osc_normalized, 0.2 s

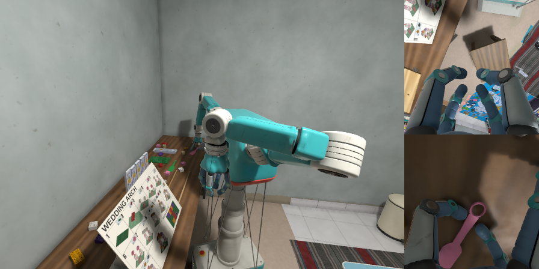R 76 -683 -2, 3 1 -100, -57 82 -1, 21, tips 0 -18 110, 98 0 107, 0 17 110, -95 0 110. L 285 412 360, 0 0 -100, -62 -79 0, 23, tips 0 18 123, 18 0 123, 0 -18 123, -18 0 123. Base. Camera 452 873 710, -24 -91 -33, -97 25 3

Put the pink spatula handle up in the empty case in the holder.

[0.004, -0.002, 0.005, 0.000, 0.000, 0.000, 0.60, 0.000, -0.007, 0.004, -0.004, 0.000, 0.007, 0.000, 0.000, 0.000, 0.000, 0.000, 0.000, 0.000, 0.000, 0.000, 0.000, 0.000, 0.000, 0.63, 0.000, 0.000, 0.000, 0.000, 0.000, 0.000, 0.000, 0.000, 0.000, 0.000, 0.000, 0.000, 0.000, 0.000, 0.000]
